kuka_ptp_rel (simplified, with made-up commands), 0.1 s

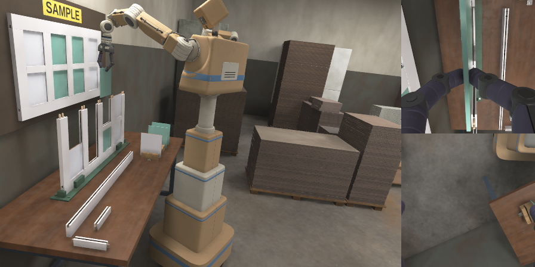R joints 116 2 71 133 83 30 38, 172 -497 1293, 0 0 -100, 0 100 0, 126, tips 0 -74 146, 0 74 147. L joints 123 23 -140 56 -76 43 147, 498 389 1300, 5 1 -100, -86 -52 -4, 0, tips 0 6 145, 0 -8 146. Torso joints 749. Base. Camera -843 1323 1453, 53 -79 -30, -81 -58 11

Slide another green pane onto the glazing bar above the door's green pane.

L: PTP_REL {A1 -0.56, A2 0.73, A3 0.73, A4 0.90, A5 0.44, A6 -1.18, A7 0.64}
